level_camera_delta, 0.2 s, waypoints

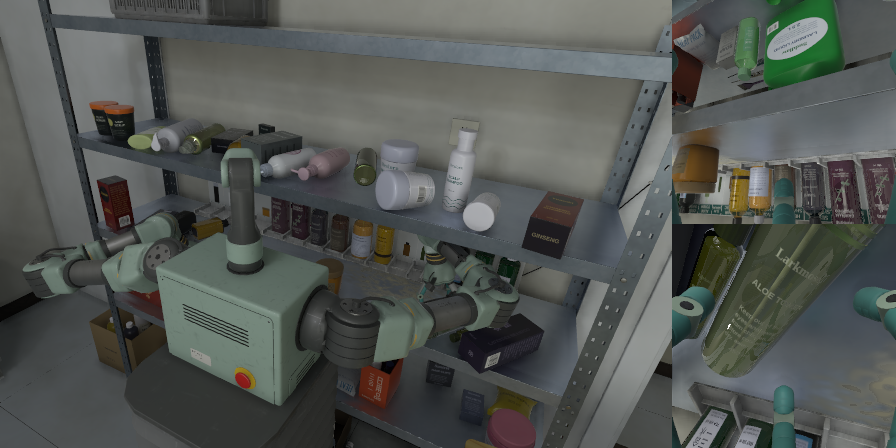R 362 729 982, 28 96 -10, -49 23 84, 102, tips 0 -59 147, 51 30 147, -51 29 147. L -363 740 1096, 43 85 30, -85 27 45, 142, tips 0 82 147, 71 -41 147, -71 -41 147. Base. Camera 1766, 2 44 90, 100 -5 0

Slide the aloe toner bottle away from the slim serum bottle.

R498503494500502505501t500500500i500500500m500500500 L500500500500500500500 B500500500
